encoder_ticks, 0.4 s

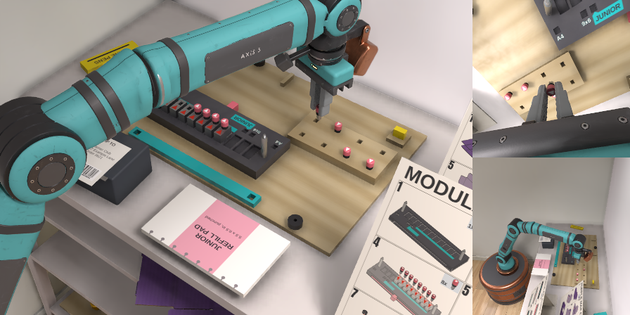R joints 20 26 66 0 87 1, 867 -298 941, 0 0 -100, 37 93 0, 14. Camera -61 -721 1820, 59 39 -71, 55 -84 -1
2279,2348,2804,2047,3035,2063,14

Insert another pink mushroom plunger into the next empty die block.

2203,2268,2924,2051,2997,1550,9
